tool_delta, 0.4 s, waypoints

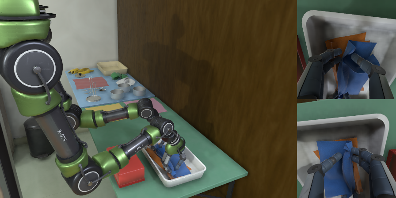R 129 685 809, -1 100 -1, -92 -1 -40, 22, tips 0 -20 145, 12 19 146, -12 19 146. L 61 684 971, -1 100 0, 92 1 40, 23, tips 0 21 146, 12 -19 146, -12 -20 147. Base. Camera 1523, 1 40 92, 100 -3 0

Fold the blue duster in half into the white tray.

R499506500499500500501t500500500i500500500m500500500 L502493500500500499501t500500500m500500500 B500500500
